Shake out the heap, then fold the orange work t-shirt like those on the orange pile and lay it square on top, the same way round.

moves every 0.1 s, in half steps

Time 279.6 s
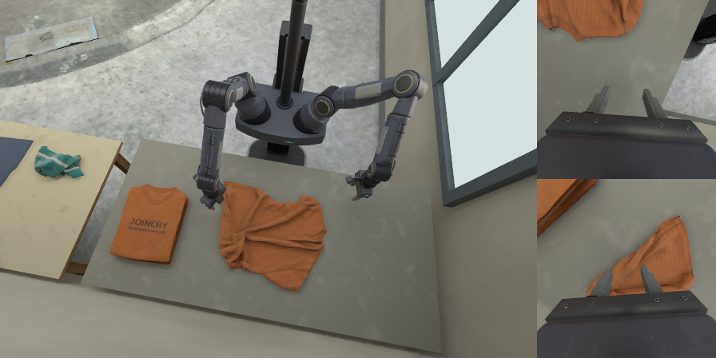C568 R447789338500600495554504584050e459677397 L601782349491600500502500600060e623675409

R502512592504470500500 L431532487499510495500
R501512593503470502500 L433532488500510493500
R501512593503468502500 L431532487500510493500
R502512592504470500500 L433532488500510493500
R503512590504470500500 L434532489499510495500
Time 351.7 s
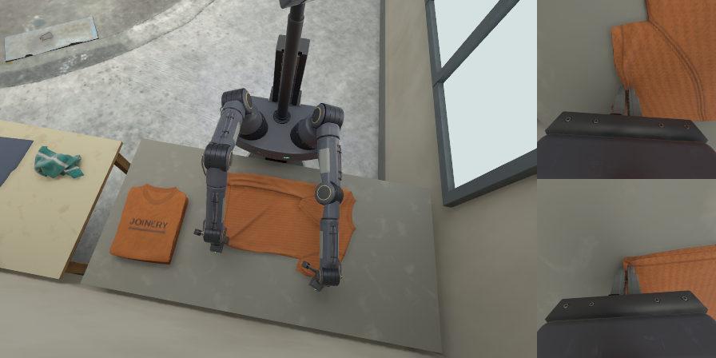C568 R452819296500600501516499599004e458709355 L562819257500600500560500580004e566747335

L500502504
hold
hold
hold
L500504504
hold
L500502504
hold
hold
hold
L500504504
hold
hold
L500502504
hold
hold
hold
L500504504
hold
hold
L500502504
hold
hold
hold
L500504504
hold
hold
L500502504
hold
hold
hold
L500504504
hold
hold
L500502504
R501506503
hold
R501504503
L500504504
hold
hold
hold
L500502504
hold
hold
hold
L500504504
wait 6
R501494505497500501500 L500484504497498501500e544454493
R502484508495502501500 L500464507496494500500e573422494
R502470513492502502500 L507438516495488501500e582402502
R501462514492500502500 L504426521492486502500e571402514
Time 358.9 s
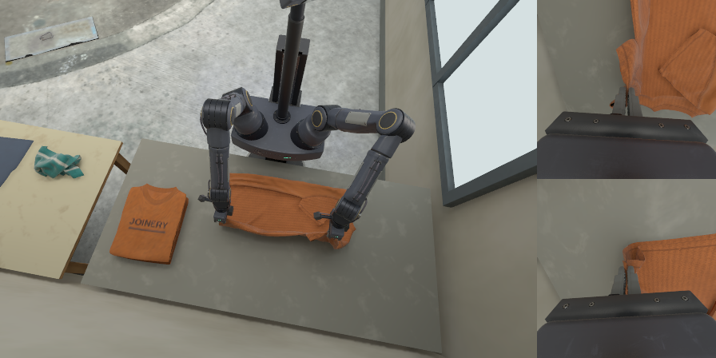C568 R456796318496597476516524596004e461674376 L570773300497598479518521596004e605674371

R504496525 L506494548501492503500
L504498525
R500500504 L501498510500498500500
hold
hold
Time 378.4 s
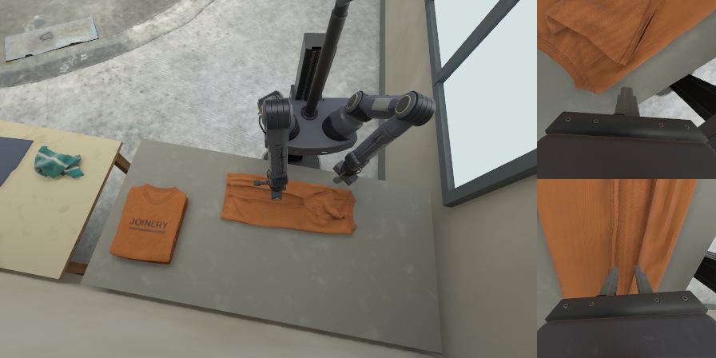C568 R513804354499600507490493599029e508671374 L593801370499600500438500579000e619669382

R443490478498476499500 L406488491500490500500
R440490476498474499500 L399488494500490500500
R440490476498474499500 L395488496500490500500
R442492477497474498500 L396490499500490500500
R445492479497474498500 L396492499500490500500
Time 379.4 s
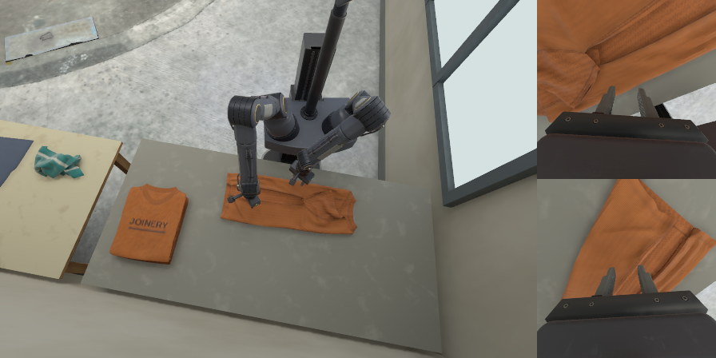C568 R484801342499600503446497584039e483674378 L541798368500600499425501566040e586674380

R455498482497474498500 L401498506502490501500e442530496
R456498483497474498500 L401498506500490500500e442530500
R458498484497474501500 L402498509499490502500e439530505
R458496484497474501500 L403498510499490502500e438532510
R462498486498474499500 L405498511500488500500e437536512
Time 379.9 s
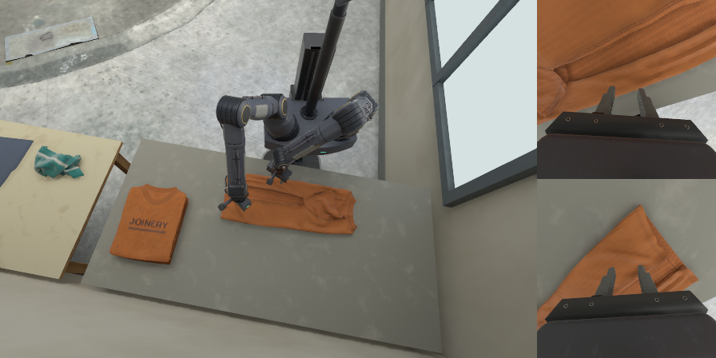C568 R472801337500600501428499569039e474676380 L515797370500600500419500559040e571682380

R460500488498472499500 L405500511500484500500
R463500488498470499500 L404502513499480502500
R465504489500468500500 L403506515499476502500
R467508490500468500500 L405512518500474500500
R468512491499468502500 L408518522500474500500
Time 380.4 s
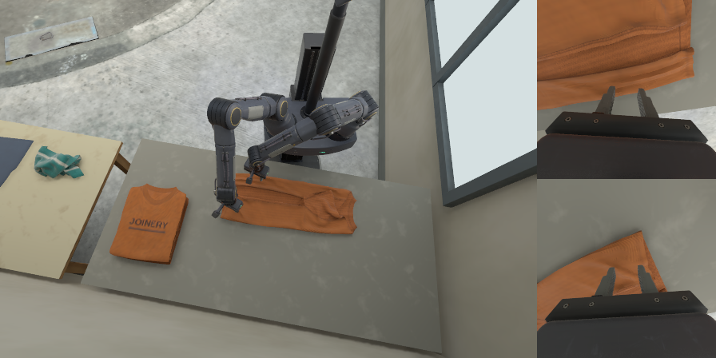C568 R462803334500600500412500547039e466681381 L490800373501600500409501541040e553693386

R468512491499468502500 L409522525499474502500
R470516492500468500500e467530501 L405526527499472502500
R472518493500468500500e459534506 L408526527499472502500
R475518492498470499500e458534508 L412528527499474502500
R478518494500470500500e457538509 L415528529499474502500
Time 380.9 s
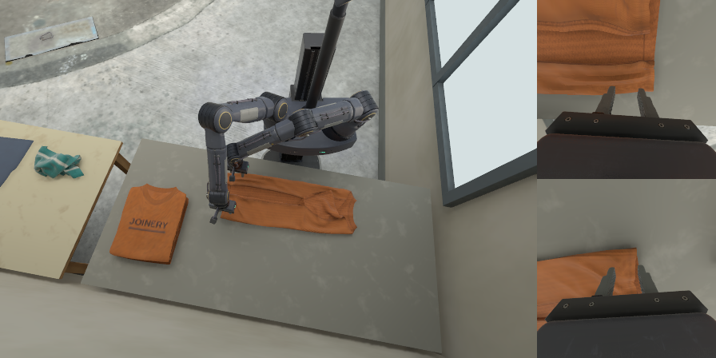C568 R455807331500600500402500520039e458688382 L466807380501600500402501518040e537713396

R484516495500476500500e457538514 L429524525499478502500
R488512497500482500500e460536516 L448516518499484502500
R494504499e472522511 L472508509
R499500502499496502500 L492502505
R502498501
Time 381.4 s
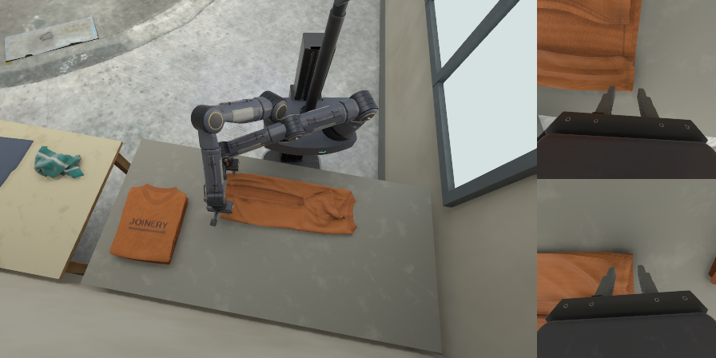C568 R452810331500600500400500508039e450694384 L456810383501600500400501509040e530735405

hold
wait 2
R502496501
L503498502
R503496502 L503498502500498500500
hold
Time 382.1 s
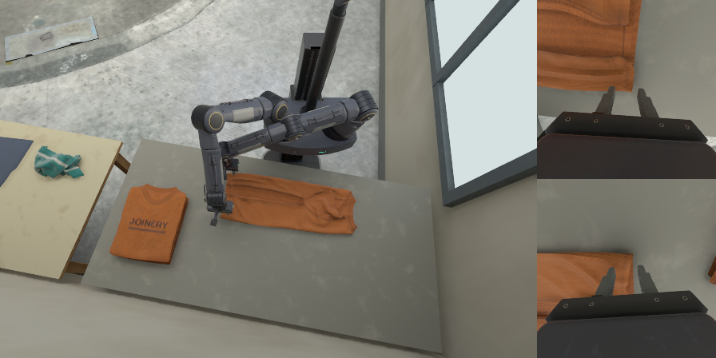C568 R452810330500600500400500508039e450694384 L456810383500600500400500508040e530735405

hold
R502498501
R505498499 L507498500 B500499500
R514498496 L514498496 B499496498
R523498493 L520498493 B498493496
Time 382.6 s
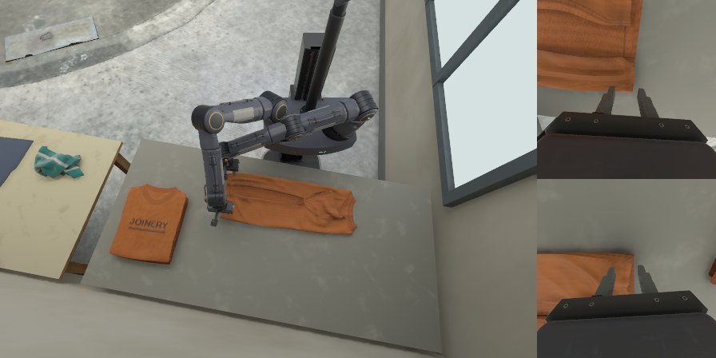C568 R453810330500600500400500508039e450694384 L457810382500600500400500508040e529732404

R528498491500498500500 L526498492500498500500 B497490495
R535498488 L532498489 B496488494
R541498485498496499500 L537496485500496500500 B496487493
R540498487 L536498486 B496487493
R541498485500498500500 L537496485500498500500 B496486493
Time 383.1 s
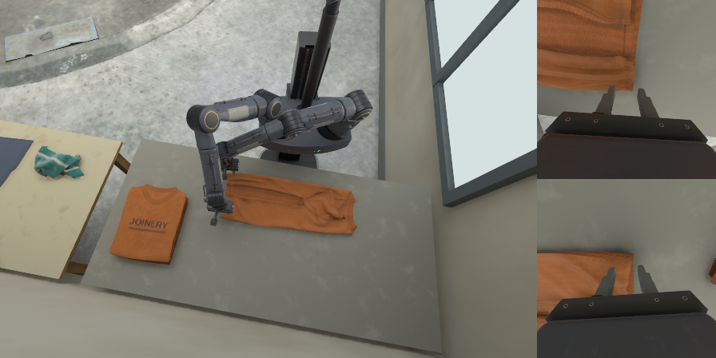C568 R452810330500600500400500508039e446694384 L456810383500600500400500508040e526720400

R536498486500498500500 L533498487500498500500 B496487494
R529498490500498500500 L524498491 B497490495
R523496493500498500500 L520498493500498500500 B498493496
R516496496 L514496496 B499496498
L507498500
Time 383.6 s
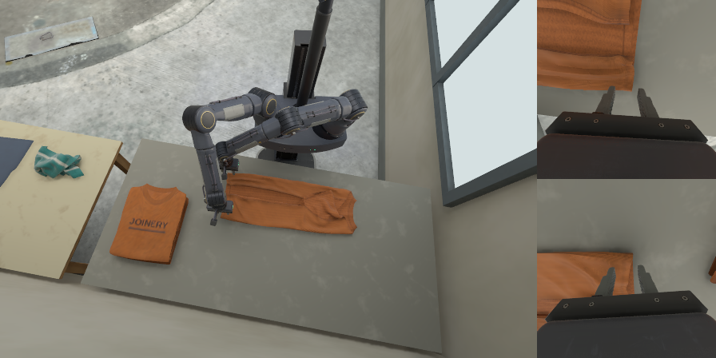C568 R452809331500600500400500509039e443694384 L456810383500600500400500508040e524714398

hold
hold
hold
R501508503 L500508500
R500518500500502500500 L500518496
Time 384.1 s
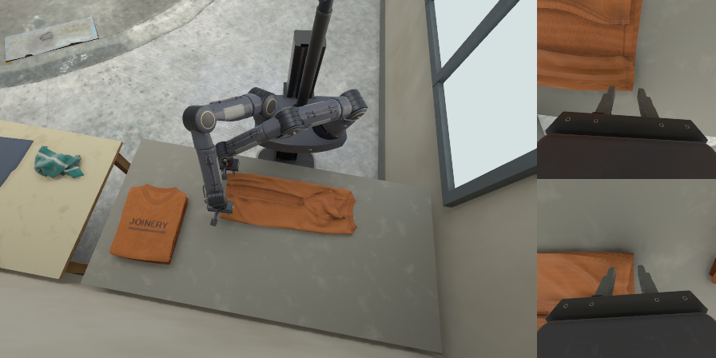C568 R452810331500600500400500509039e442695384 L456810383500600500400500508040e523714398

R498530499500504500500 L501530494
R498536499500506500500 L500534493
R497532501 L499530495
R499522502499504502500 L500520496499500502500
L501510498
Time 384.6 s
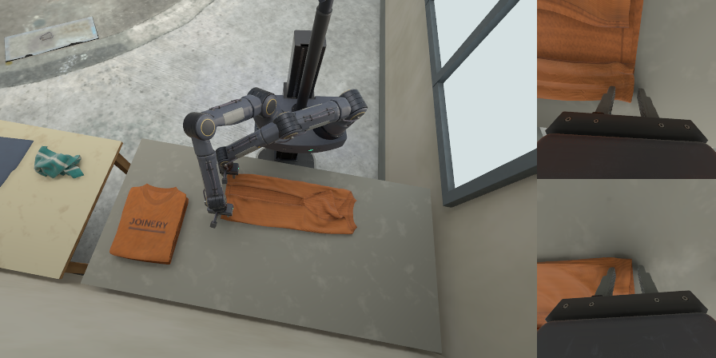C568 R451818330500600500401500512040e442700381 L456818381500600500400500508040e522721398

R503502502
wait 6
R502502501 L503502502
hold
L502502501
R501502503500500500500 L502504501
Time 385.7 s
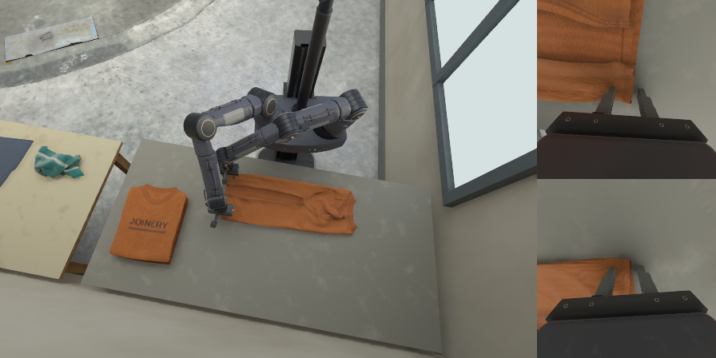C568 R451818330500600500401500513039e442700380 L456819380500600500400500508040e522722398

R501502503500500500494 L502504501500500500493
hold
hold
hold
hold
hold
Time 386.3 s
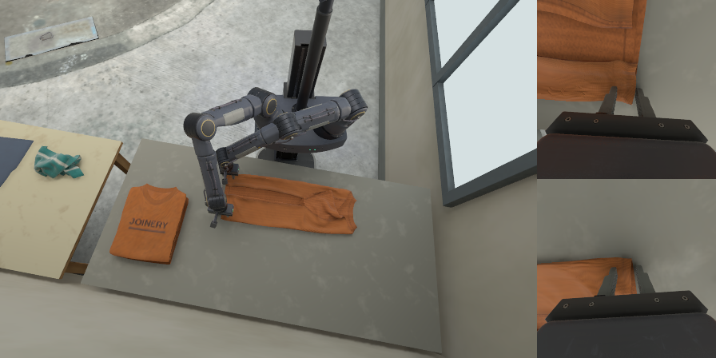C568 R452819330500600500401500513034e442700380 L456819380501600500400501508033e522722398

R499502502500500500493 L501504503499500502493
hold
hold
L502504504502500501500
hold
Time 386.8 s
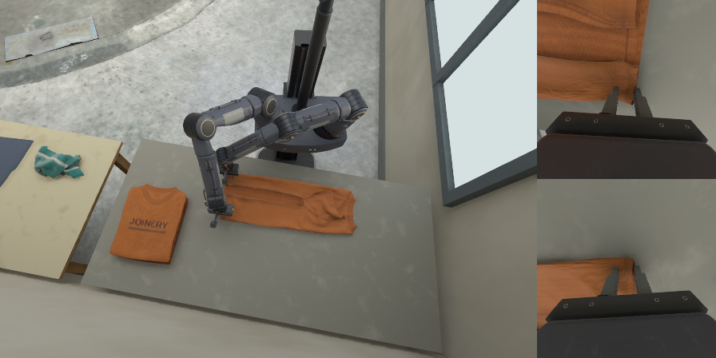C568 R452819330501600500401501513027e442701381 L456819380500600500400500508026e522722398

hold
hold
hold
L501502503
L501504503
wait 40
R501502503501500503490 L502504504500500500490
R501502503501500503490 L502504504500500500490
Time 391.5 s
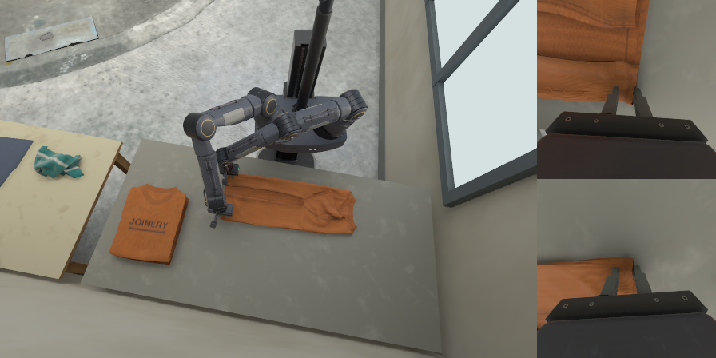C568 R452819330501600500401501513027e442701380 L456819380501600500400501508026e522722398

R499502502499500502490 L501504503499500502490
hold
R498502503500500500503
R500502504502500501500 L502504504502500501503
R501504503502500501494 L502504504502500501495
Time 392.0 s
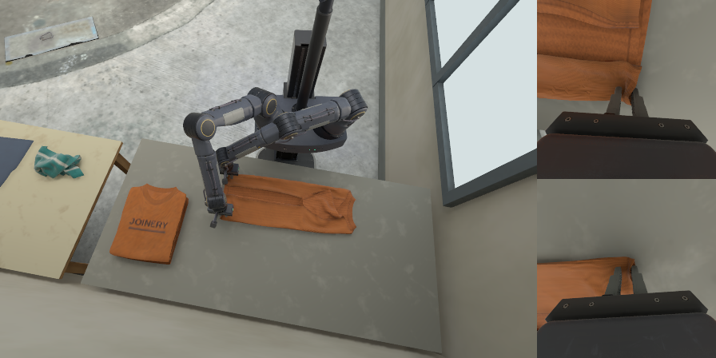C568 R452819330501600500401501513017e442701381 L456819380500600500400500508017e522722398

hold
R499502502
hold
hold
hold
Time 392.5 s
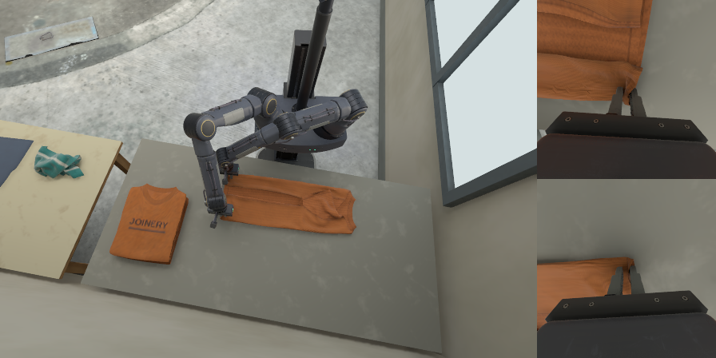C568 R452819330501600500401501513012e442701380 L456819380500600500400500508012e522722398

R501502503499500502494 L501504503500500500494
R501502503499500502494 L501504503500500500494
R500504504
R500504504 L503504502
hold
R500502504500500500490
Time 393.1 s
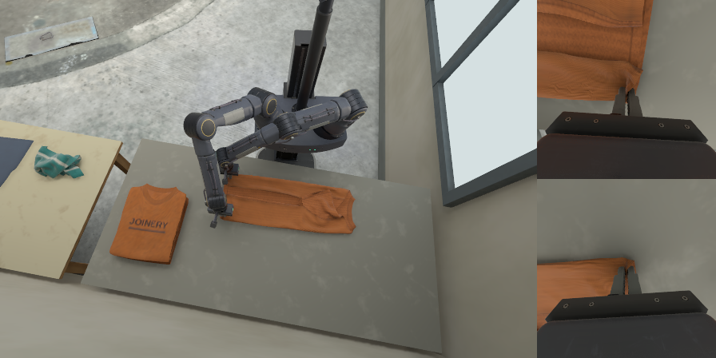C568 R452818330500600499401500513005e442700380 L456819380500600500400500508004e522722398

hold
hold
R502504504502500501500
hold
hold
hold
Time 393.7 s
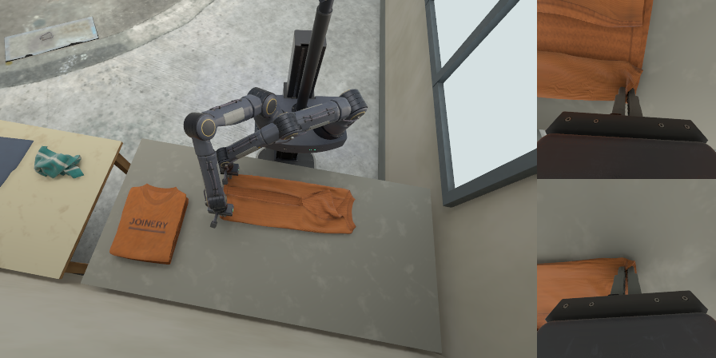C568 R452818330500600500401500513003e442700380 L456819380500600500400500508004e522722398

R500502504
hold
hold
hold
hold
hold
hold
R500502504
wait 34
R500504504
hold
hold
R502494504 L503494502
R504482505 L506482501
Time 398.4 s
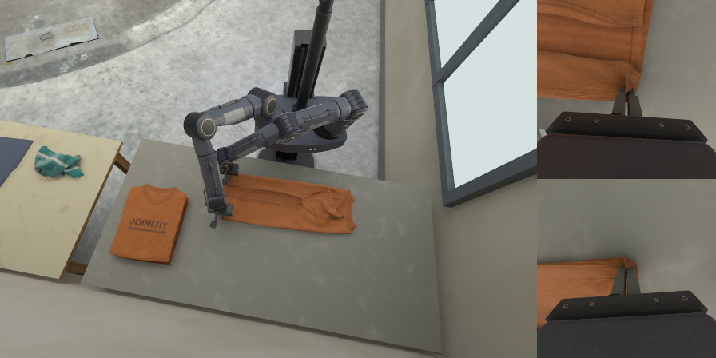C568 R451817330500600500401500513003e442700381 L456818380500600500400500508004e522722398

R507468504 L506466501500500500495
R508456502 L508454502
R509450501 L508448502
R509452501501500498500 L509450501500502500500
R506464501 L509462501
